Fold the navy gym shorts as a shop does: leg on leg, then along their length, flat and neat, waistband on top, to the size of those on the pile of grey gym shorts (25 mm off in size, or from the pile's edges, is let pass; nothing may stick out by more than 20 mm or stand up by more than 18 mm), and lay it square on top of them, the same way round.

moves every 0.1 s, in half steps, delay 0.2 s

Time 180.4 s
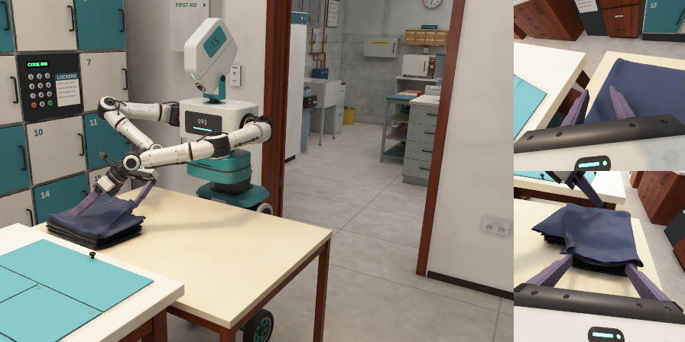C517 R369668689459559430414500550128e340587763 L346657631428567484498521598049e467601661

L502506494487522494500
L502506494489516495500
L501508496493512495500
L501508496497508498500
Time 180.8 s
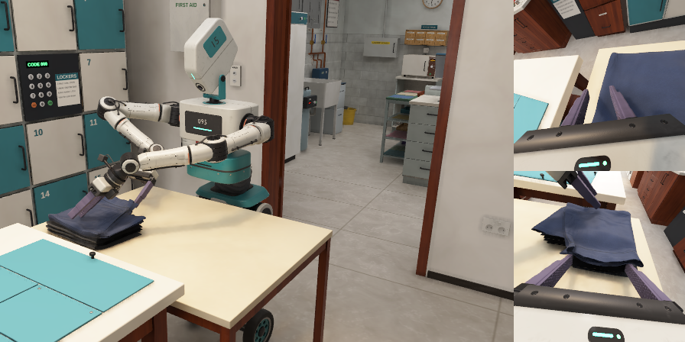C517 R369668689459559430414500550128e340587763 L346658629429570491517529594049e464605663

L499508497
L498510499
L498512499
L500516500
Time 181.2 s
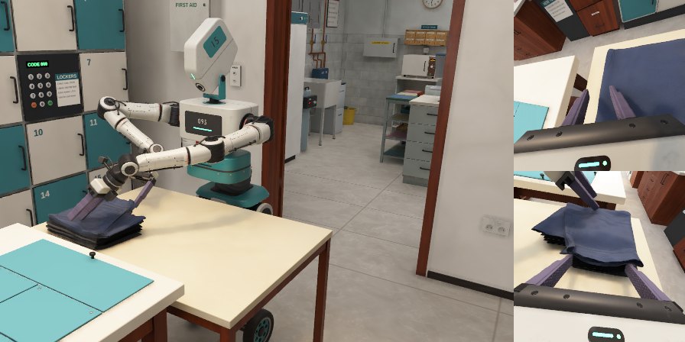C517 R369668689459559430414500550128e340587763 L346660629430571494524532592049e462606664

L501518498
L501518498
L498518499
L500512500
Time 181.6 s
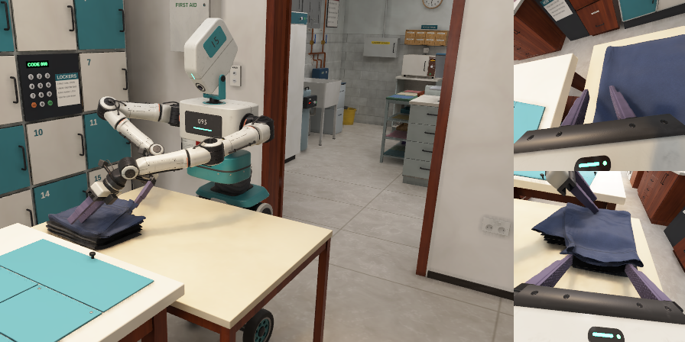C517 R369668689459559430414500550128e340587763 L346663628430571494524532592049e461608665

hold
hold
hold
hold
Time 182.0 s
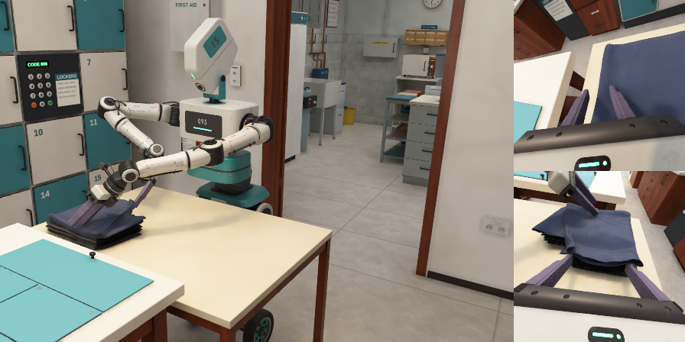C517 R369668689459559430414500550128e340587763 L346665628429570494523532592049e461609666

hold
L499504497
L498504496
R499500497 L498502496
R498500496 L498502496
L497502493
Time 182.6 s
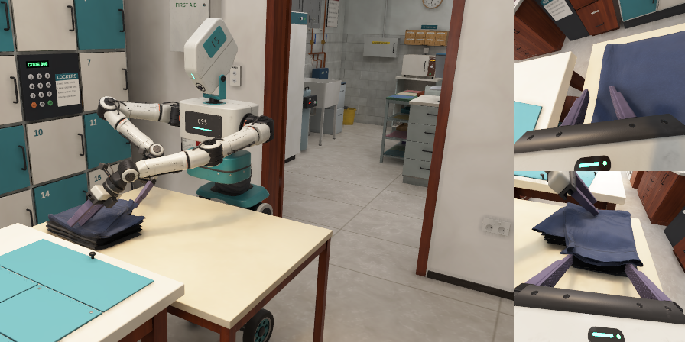C517 R369668689459559430414500550128e340587763 L346665628429571494524532592050e460609666

L497502493
R497500498 L496502495
R498500496
L498502496
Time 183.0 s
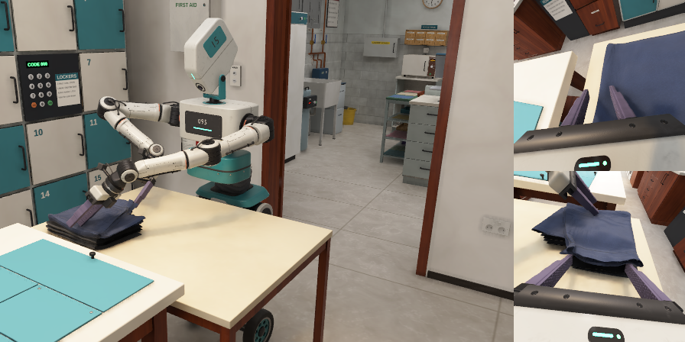C517 R369668688459559430414500550128e340587763 L345665627430571494524532592050e458609668

R499500497 L496502495
hold
hold
hold
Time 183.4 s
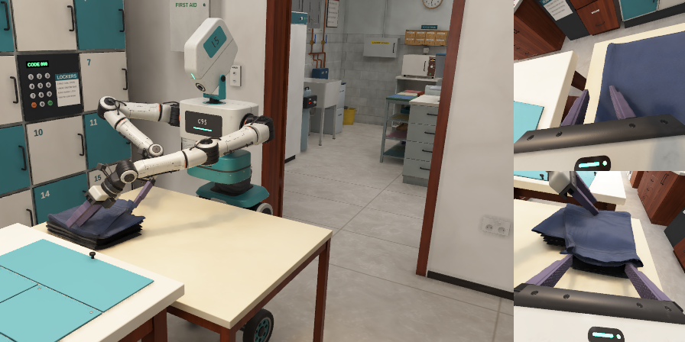C517 R369668688459559430414500551128e340587763 L345665627430571494524532592050e456609670

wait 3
R503504507505500496500
R507510515511498495500
R509510516512498494500e490500518
R509508516512498494500e492508519
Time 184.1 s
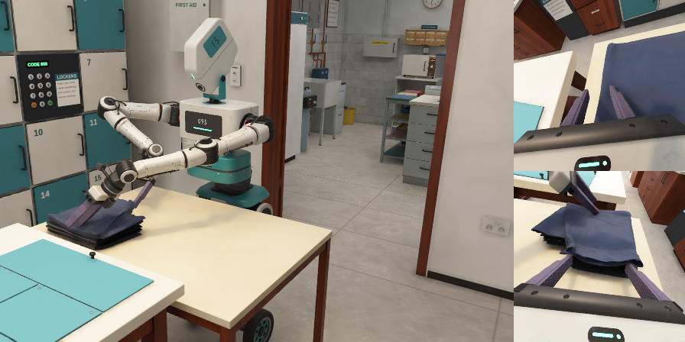C517 R369668688460560431414500551128e340586763 L345665626430571494524532592050e456609670

R510508514510496492500
R508506513509496494500
R506502512507496497500
R506502509507494497489e493504517
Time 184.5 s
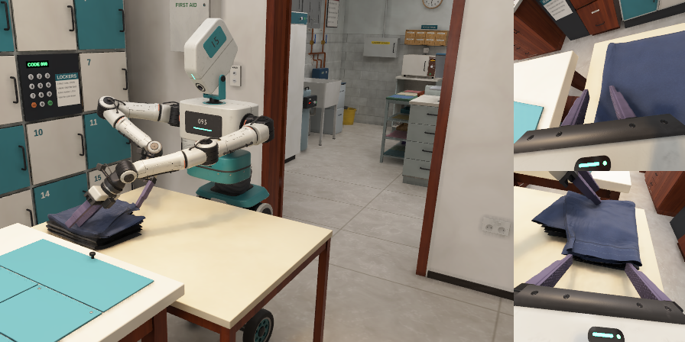C517 R371670692464568436413500549128e338586767 L345666626430571494524532592050e456609670

R504502508504494498500e488512524
R502502508501494498477e491514523 L500500500
R500498510498492499500e486510534 L501494498502498501500
R499494509497490498487e486514544 L501486498504496501500
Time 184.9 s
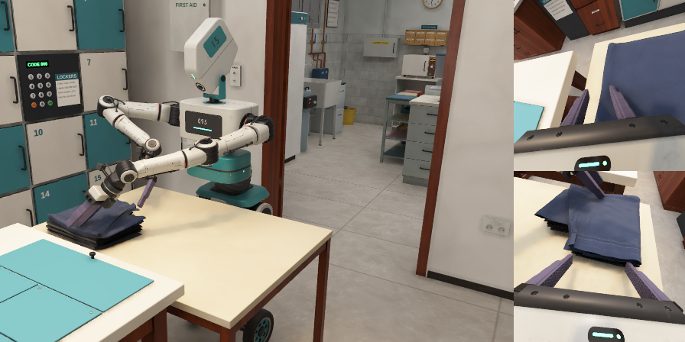C517 R372671694468572438411500545128e337587770 L345665626430571494524532592050e456609670

R495490511495490497500e485512557 L502478501507494500500
R491488513495488497489e484512572 L503474502510492502500
R488484514495486494500e488518587 L504470501512490504500
R486482513491486492488e492522599 L506474502513488502500
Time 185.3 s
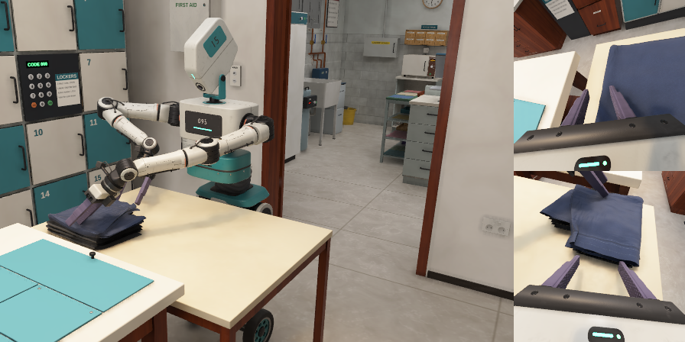C517 R372670696474571434408502539094e334590780 L345663626430571494521529593049e457608669

R484482516490486490500e500518602 L506478502513488502500
R484482516492486490489e505518601 L507484500515490503500
R483482515494486488500e514516592 L510488500515488503500
R481482514494488488500e517514585 L513492499517486504500
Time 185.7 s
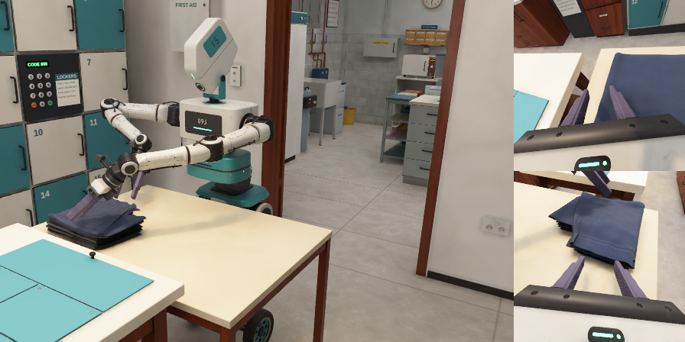C517 R369667699484569429405509530071e332593801 L346658627429570495513521597049e461605665

R481484514494490488500e520508570 L517492500518486505500
R480486511495492487500e518508559 L523494499521486505500
R478486507496494485500e517508546 L527492497523484506500
R473488503497496486500 L527494497524482504505
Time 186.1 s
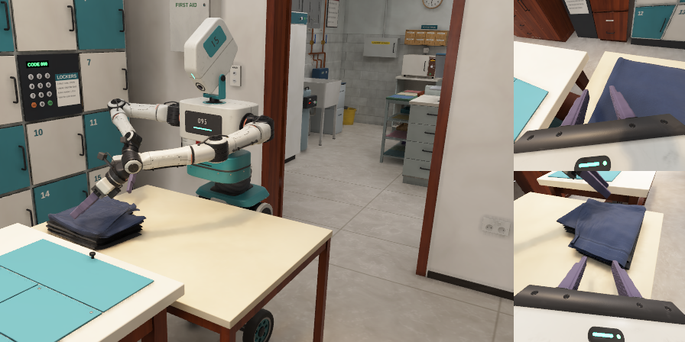C517 R365662703498565424404520519060e336596819 L349655626427568496502508600049e466604661

R467486499499498484500 L529496496525482505500
R463486494498500482500 L529494496525482505510
R459486489499502480500 L532496496527482507500
R456488486502502480500 L532496496527482507500
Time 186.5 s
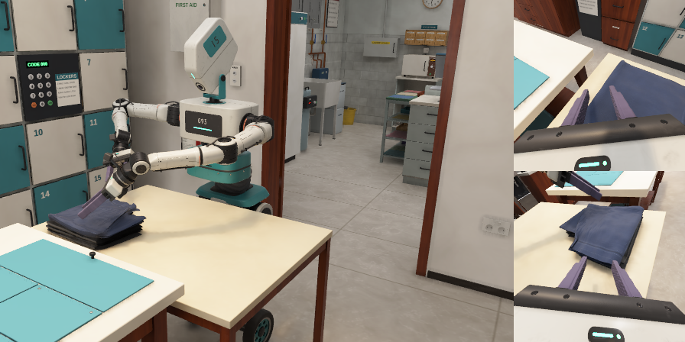C517 R359659703508563423406531515060e339597827 L355653626425566498489490599051e475605656

R455488484502502480500 L533496494525480505500
R454488483502502480500 L532496496525482505500
R453490480503504478500 L529496496525482505500
R455492476503504478500 L528498495525482505500
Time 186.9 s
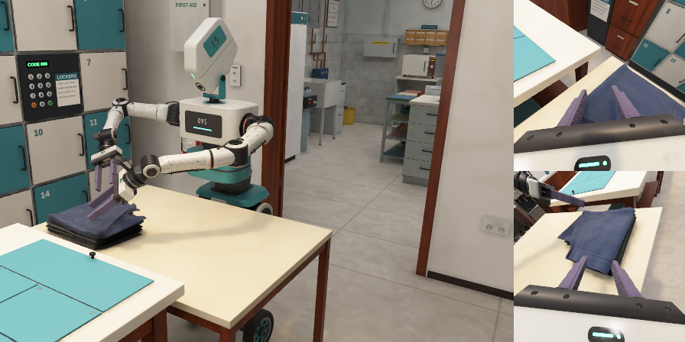C517 R350656700517561423413546517060e338596825 L362652625422562500475469592059e485605652

R458492476503504478500 L527500497525484505500
R461494475503506478500 L527502497525486505500
R465496473502506480500 L524504497524486504500
R469498474504506481500 L524504497524484504500
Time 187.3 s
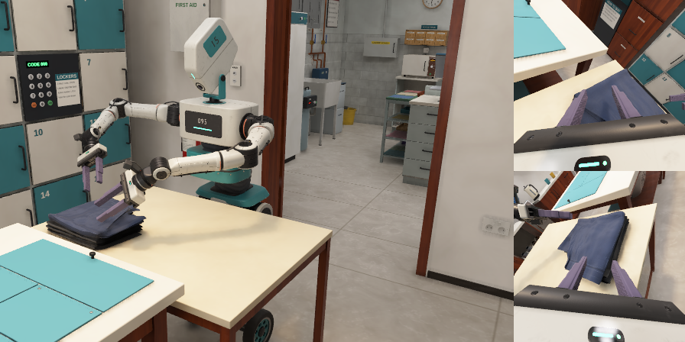C517 R340654695525559423422559520060e336596819 L369652624419559501465451580059e493606650

R471500475504506481500 L524504497524484504500
R474502475503506482500e493500461 L525506495524486504500
R474504475503506482500 L523506494524486504500
R472504473503506482500 L522506496524484504500
